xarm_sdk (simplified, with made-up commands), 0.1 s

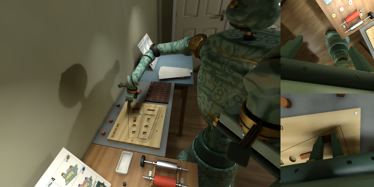R 459 -416 74, 21 -15 -97, -56 -83 0, 19. L 451 291 443, 0 0 -100, 0 -100 0, 110. Base. Camera 678 357 762, -30 -74 -60, -90 43 -8
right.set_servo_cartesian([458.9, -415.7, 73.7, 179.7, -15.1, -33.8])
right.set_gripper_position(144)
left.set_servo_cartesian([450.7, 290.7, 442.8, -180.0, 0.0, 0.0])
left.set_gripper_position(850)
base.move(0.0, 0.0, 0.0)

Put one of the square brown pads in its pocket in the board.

right.set_servo_cartesian([472.7, -362.2, 72.9, 180.3, -15.0, -32.3])
right.set_gripper_position(0)
left.set_servo_cartesian([450.7, 290.8, 443.1, -180.0, 0.0, 0.0])
